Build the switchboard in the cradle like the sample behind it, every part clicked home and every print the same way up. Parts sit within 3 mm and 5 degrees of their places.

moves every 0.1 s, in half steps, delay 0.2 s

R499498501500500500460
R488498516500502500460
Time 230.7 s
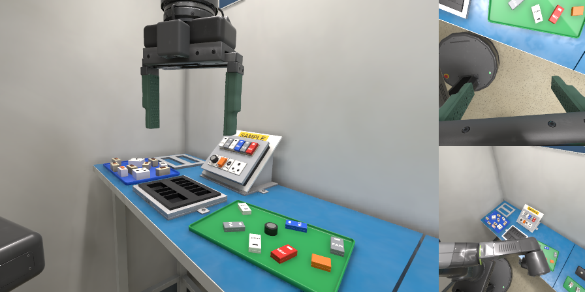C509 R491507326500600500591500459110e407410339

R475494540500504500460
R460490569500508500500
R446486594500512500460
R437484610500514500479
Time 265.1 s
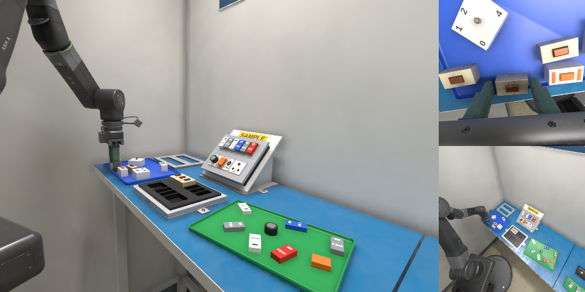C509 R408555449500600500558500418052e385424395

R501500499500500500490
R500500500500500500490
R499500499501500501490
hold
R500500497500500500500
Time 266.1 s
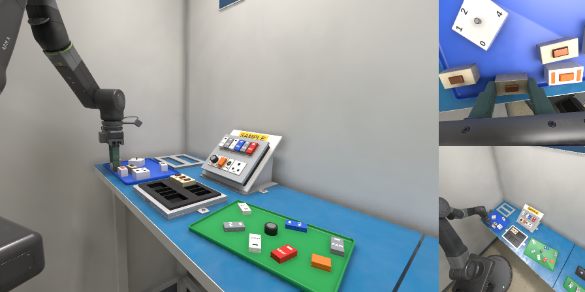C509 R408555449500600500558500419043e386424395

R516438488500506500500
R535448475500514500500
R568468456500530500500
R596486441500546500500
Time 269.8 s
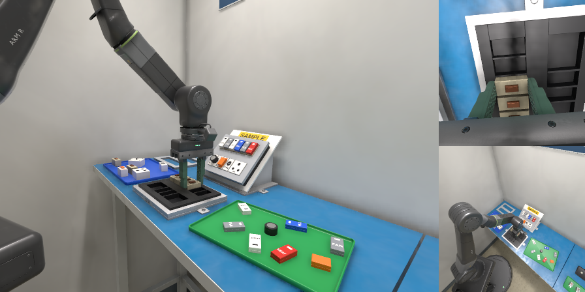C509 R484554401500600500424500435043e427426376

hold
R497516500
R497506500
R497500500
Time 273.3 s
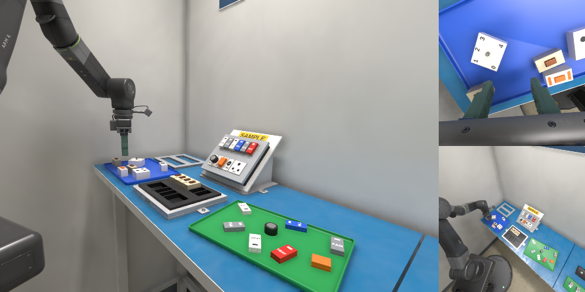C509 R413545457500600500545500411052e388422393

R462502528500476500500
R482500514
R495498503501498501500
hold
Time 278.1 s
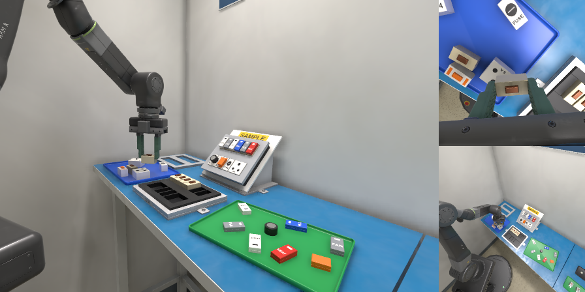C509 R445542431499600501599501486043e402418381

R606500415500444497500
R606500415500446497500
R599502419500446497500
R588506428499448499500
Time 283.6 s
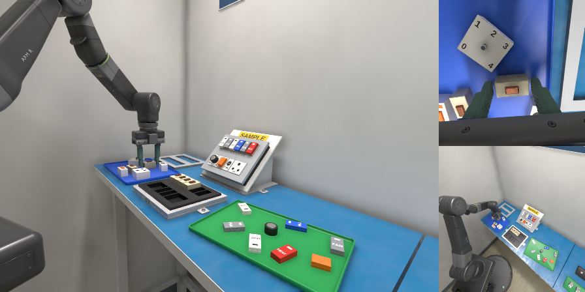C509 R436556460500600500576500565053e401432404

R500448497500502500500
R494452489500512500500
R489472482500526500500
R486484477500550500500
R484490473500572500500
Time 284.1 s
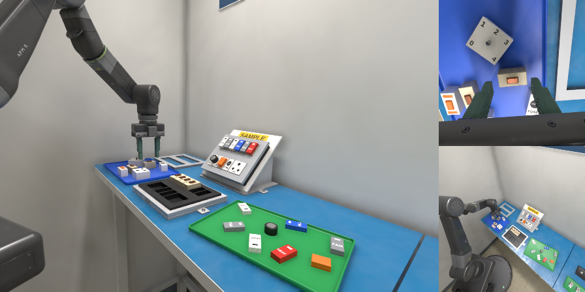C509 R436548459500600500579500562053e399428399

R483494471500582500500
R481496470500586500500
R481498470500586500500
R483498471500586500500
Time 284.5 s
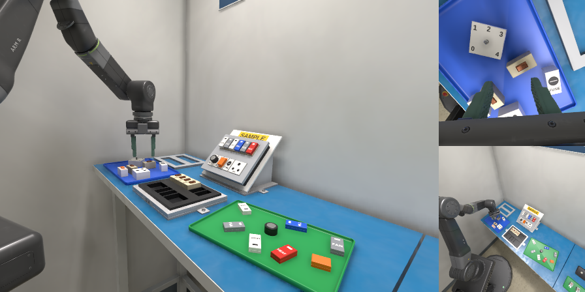C509 R433546454500600500596500526053e397425395

R483496471501586501500
R484498470500582503500
R484498470499562501500
R486498474500540500500
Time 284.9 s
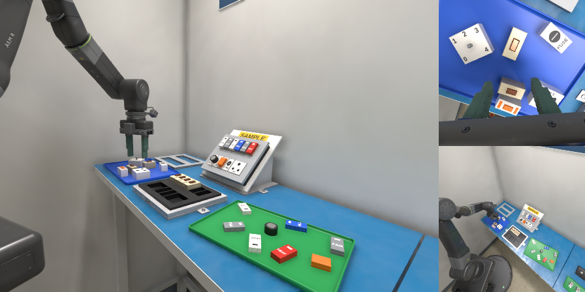C509 R429546448500600500590500456053e395422391

R491498484500520500500
hold
hold
R499498499500500500500
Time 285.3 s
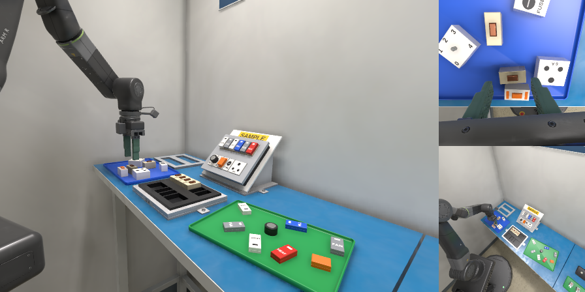C509 R426546443500600500570500429053e393420388

hold
hold
R500512497
R501526496
R503534497
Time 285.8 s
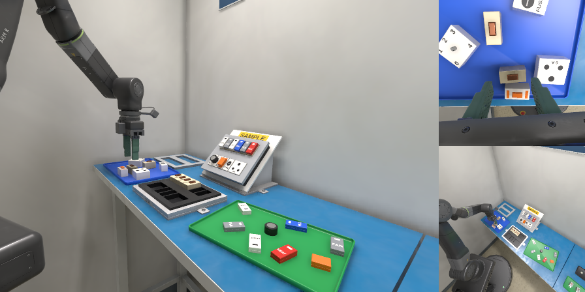C509 R426545443500600500570500428053e393420388

R501534499
R499528499
R499518499
hold
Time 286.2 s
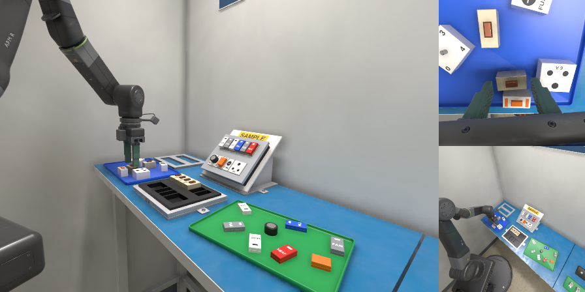C509 R426551442499600500570500428053e395423392

hold
R500498497500500500460
R499500499500500500460
R499500499500500500460
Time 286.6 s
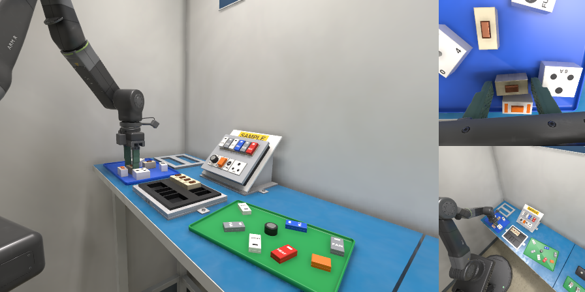C509 R426555442500600500570500428053e395424394

hold
hold
R501498499501500499460
R501498499501500499490
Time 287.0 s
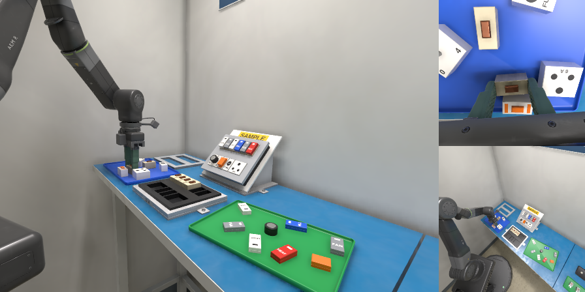C509 R426555442499600500570500428043e395424394

R499498499500502500490
R499498499500502500490
R500498497500500500500
hold
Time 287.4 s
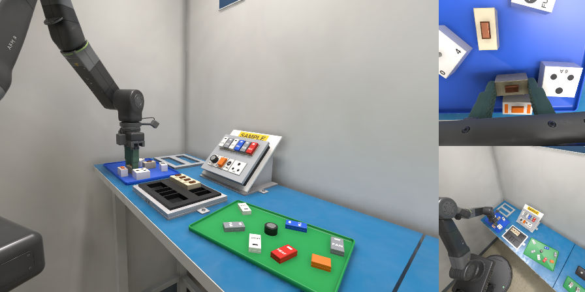C509 R426555443500600500569500428043e395424394

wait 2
R499470499
R501444496500498500500
R516438485500492500500
R537448471500484500500
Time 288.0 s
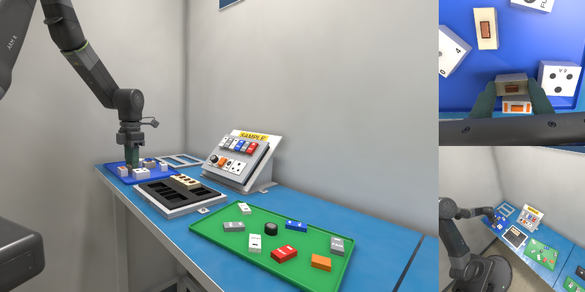C509 R426553443500600500569500428043e395423392

R568468448500464500500
R592488429500444500500
R605498422500434500500
R606500420499428499500
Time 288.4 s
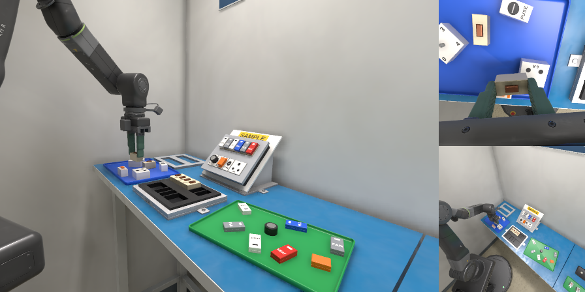C509 R434542436500600500579500439043e396418383

R606500417500426497500
R606500417500426497500
R604500419499426499500
R605500422499426499500
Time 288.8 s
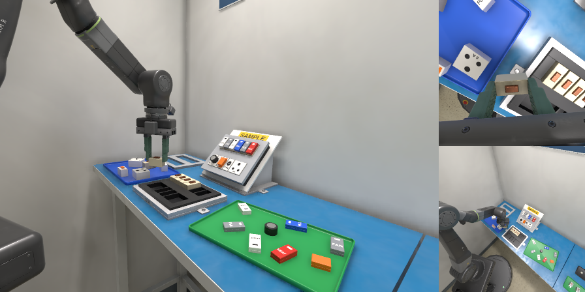C509 R457542420499600501599501487043e407418377

R598502426500428497500
R585508434500432497500
R561514453499446499500
R538516469499464499500
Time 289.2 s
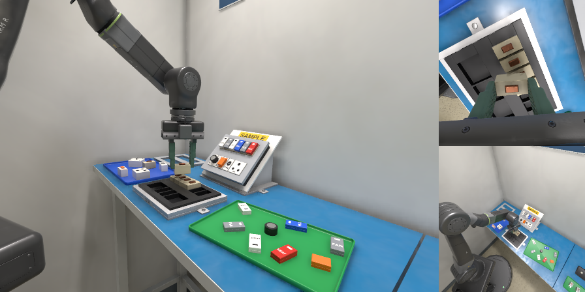C509 R479542403500600501592500540043e419420372

R516512485500482500500
hold
hold
R497498500
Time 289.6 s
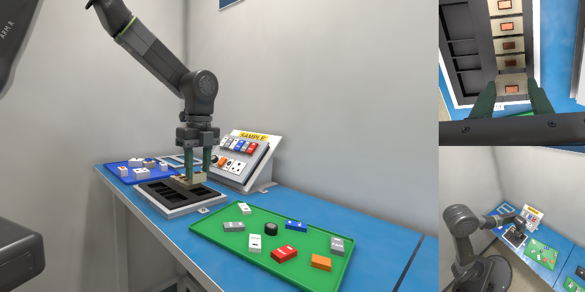C509 R488545395500600500576500564043e426423371

hold
hold
R497498500
hold
R497498500
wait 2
R497510500
R497522500
R499526499
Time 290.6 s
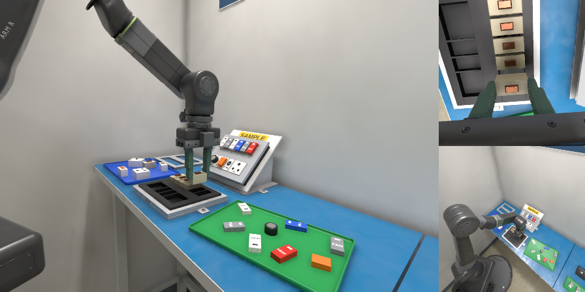C509 R488545396499600500576500564043e426423371

R499520499
R497518497
R496518499
R497522500
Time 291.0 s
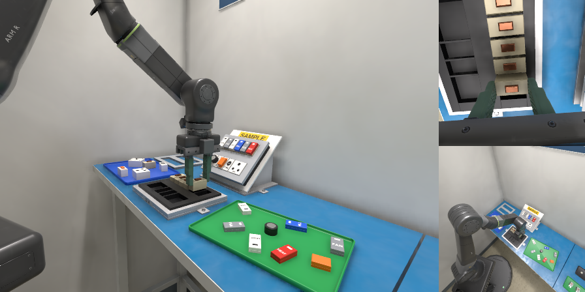C509 R488550396499600500576500564043e428425373

R497524500
R499520499
R499524499500500500500
hold
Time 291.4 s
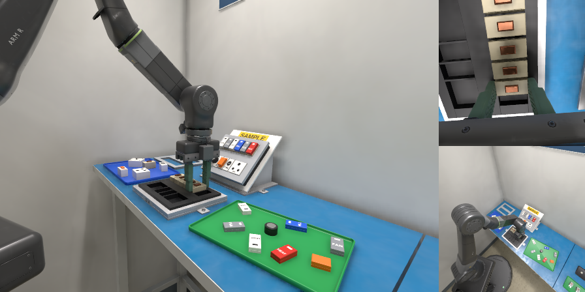C509 R488554396500600500576500564043e430426374

hold
R499514499
R499504499
R499498499
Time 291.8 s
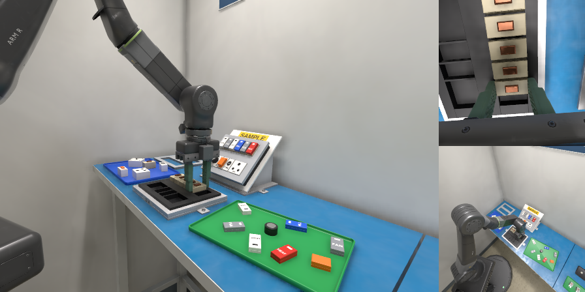C509 R488554396500600500576500564043e430427374

R499492499
hold
hold
hold
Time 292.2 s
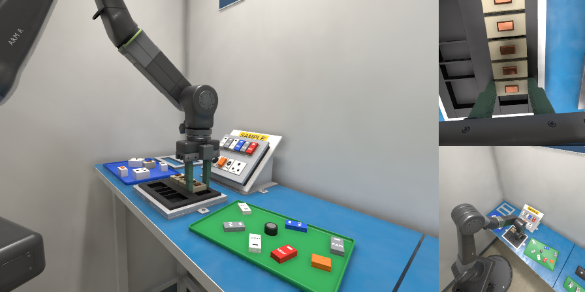C509 R488553396500600500576500565043e430426374

R497500500
R497502500500500500510
R497500500500500500509
hold
hold
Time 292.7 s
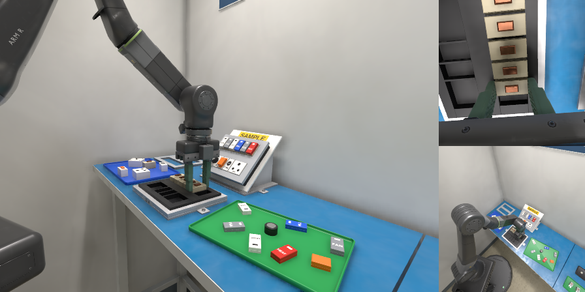C509 R488554396500600500576500565043e430426374

R497496497
R496476499
R492454506
R473454530
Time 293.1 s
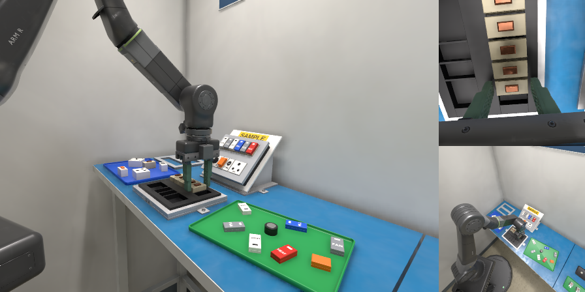C509 R488553396500600500576500565052e430426374

R449468557
R430482582
R419494594
R414498600
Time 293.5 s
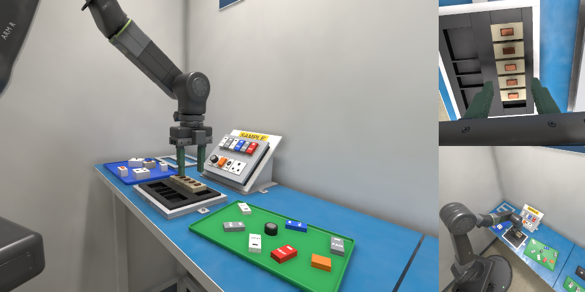C509 R481545404500600500576500564052e422422373

R414498600
R415498601
R417500600
R415500598
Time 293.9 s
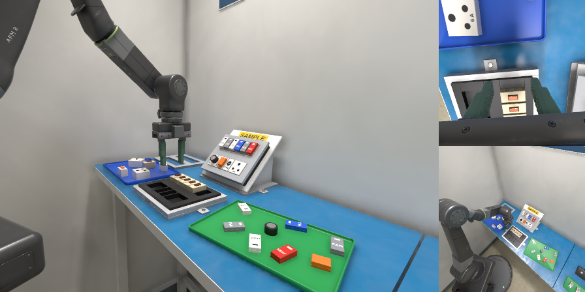C509 R463544426501600499576500565052e413422382

R416500597
R422502591
R431502581
R448504561501498501500
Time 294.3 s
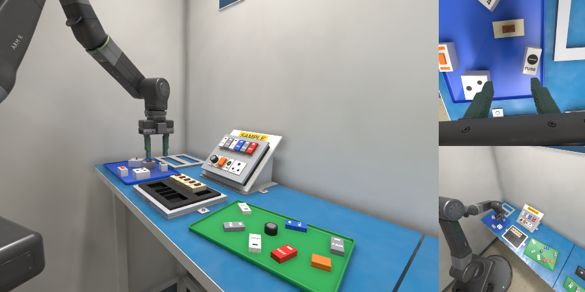C509 R445545448501600499576500565052e404424391

R467502540
R484502518501500501500
hold
hold
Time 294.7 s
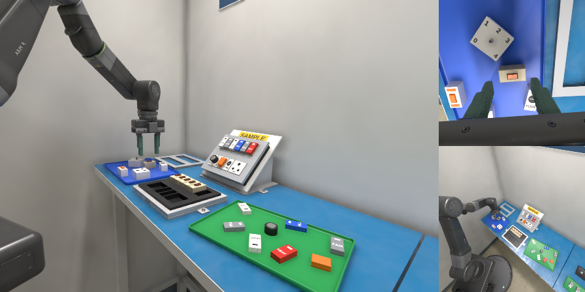C509 R436546459500600500576500565052e399427398

R500498497
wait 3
R503498497
hold
hold
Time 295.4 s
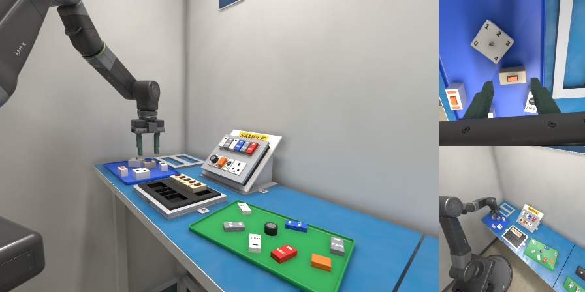C509 R435546460500600500576500565052e399428399

hold
R500512497
R500526497
R500536497
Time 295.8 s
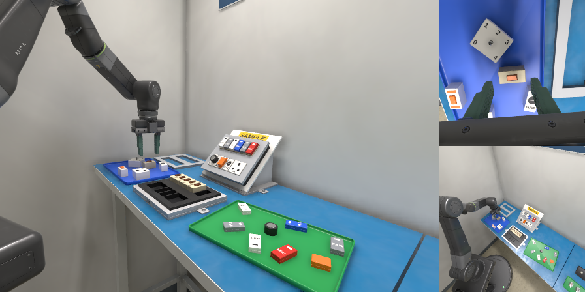C509 R436546460500600500576500565052e399428399

R500534500
R500526500
R499516499
R500508497
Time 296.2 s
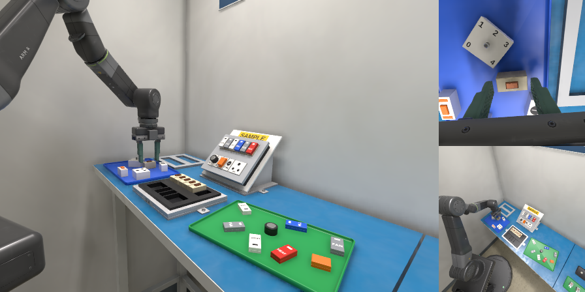C509 R436553460500600500576500565052e400430402

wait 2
R499498499500500500460
R499498499500500500460
R499498499500500500460
hold
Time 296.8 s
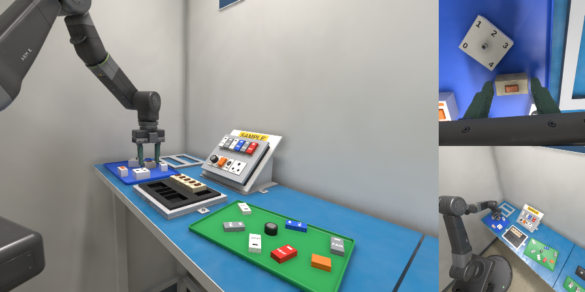C509 R436555460500600500576500565052e401432403

R500500497500500500490
R500500497500500500490
R500498497500500500490
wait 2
R500500500
hold
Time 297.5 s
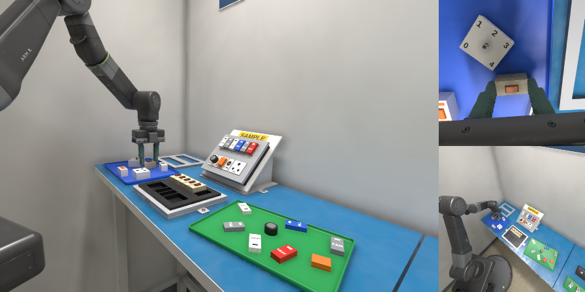C509 R436555460500600500576500565043e400432403

hold
R499472499
R501446496
R510438482
R525448466
R550468438
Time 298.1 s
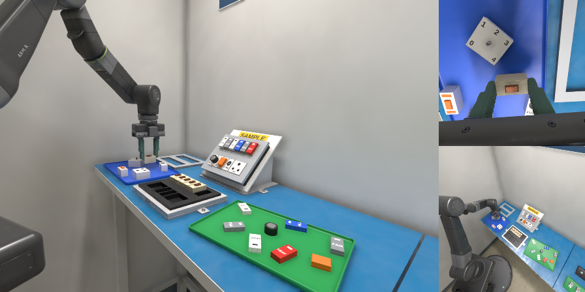C509 R436549460500600500576500565043e400429400

R573486412
R582496399
R582498399
R581500400
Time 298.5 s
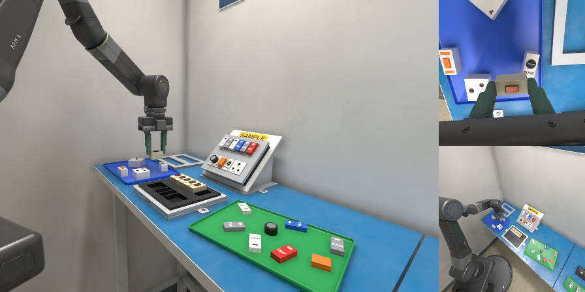C509 R448542445499600500576500565043e403424391

R581500400
R579498399
R581498400
R581498400
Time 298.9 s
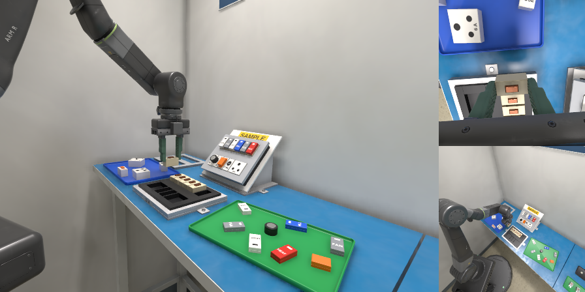C509 R466542423499600500576500565043e411421381

R579500402
R572504407
R563508420
R546512442
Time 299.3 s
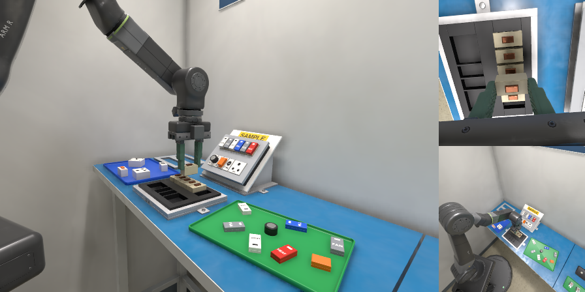C509 R483542402499600500576500565043e420421373

R528514463
R510510482
R501502496501502499500
hold
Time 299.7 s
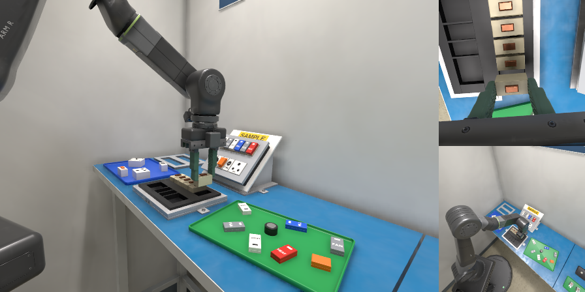C509 R492545391499600500576501565043e428423369

hold
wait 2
R496498502
hold
hold
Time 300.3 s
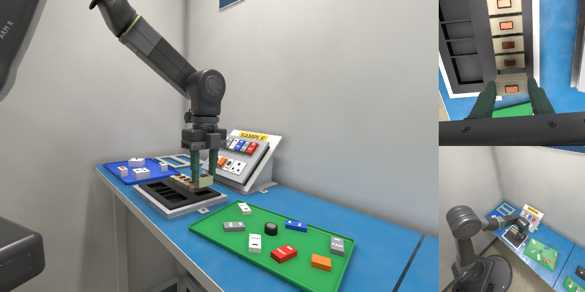C509 R493545391500600500577500564043e428423369

hold
R496510499
R496522499
R497526500
R500520500
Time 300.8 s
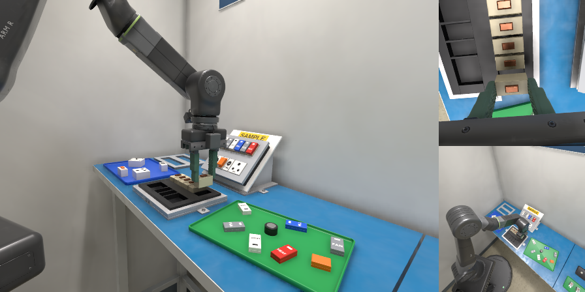C509 R492546391500600500577500564043e429424369

R499518499
R497518500
R497522500
R497524500
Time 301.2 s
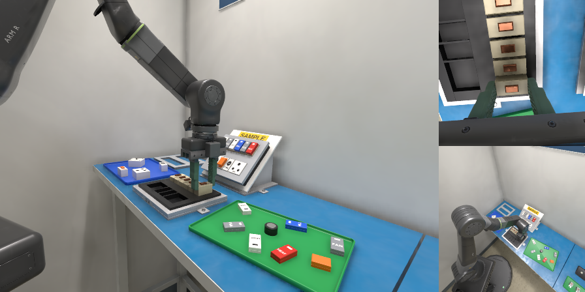C509 R492551391500600500577500564043e431426371

R497522497
R499526499500500500500
hold
R497524500
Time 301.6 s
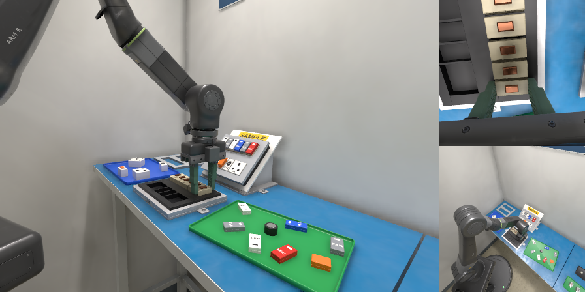C509 R492554391500600500577500564043e433427372

R497516500
R497506500
R499498499
R499494499
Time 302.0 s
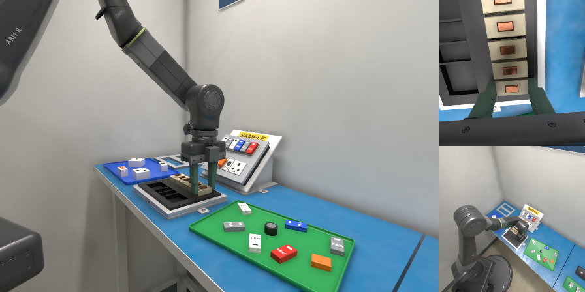C509 R492554391500600500577500564043e433427372

hold
R497494500
hold
hold
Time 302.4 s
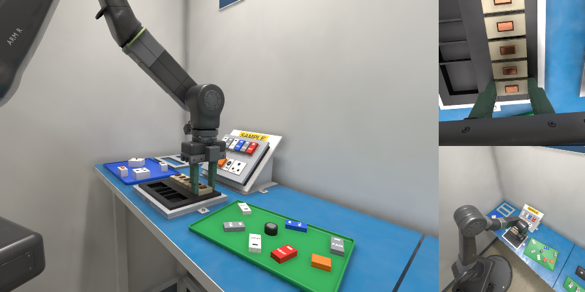C509 R493553391500600500577500564043e432427372

hold
R497498500
R497500500501500501510
R497500500501500501509
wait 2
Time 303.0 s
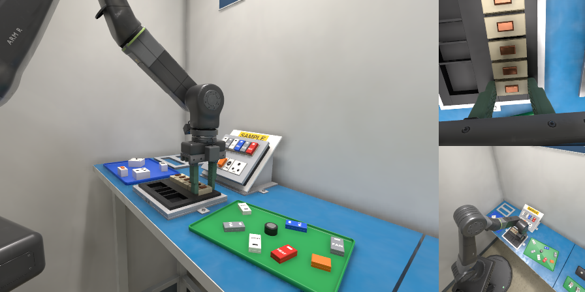C509 R492553391500600500577500564043e432427372

hold
R497500497
R497496497
R497474500
R491452508500498500500
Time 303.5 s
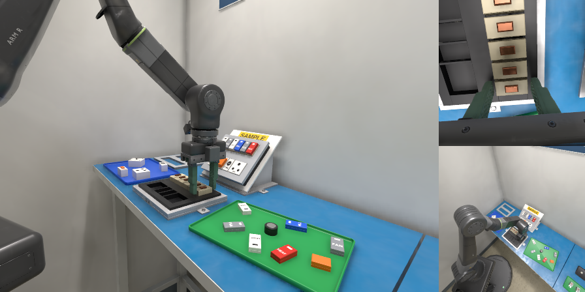C509 R492554391500600500577500564052e432427372

R465454533500490500500
R437468562500482500500
R417484584499476499500
R408496595500472500500
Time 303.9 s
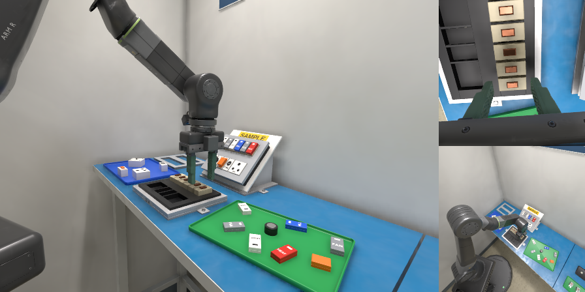C509 R491547392500600500576500565052e427423370

R405500600501470501500
R404500599501470501500
R404498599500468500500
R404498599500468500500
